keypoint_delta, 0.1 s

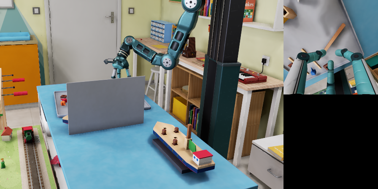R -108 547 1728, 0 100 -2, 70 1 71, 30, tips 0 -24 152, 20 12 152, -20 12 152. Base. Camera 624, 1 34 94, 100 -3 0

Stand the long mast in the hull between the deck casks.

R475515520500501510498500499t500500500i500500500m500500500 B500500500
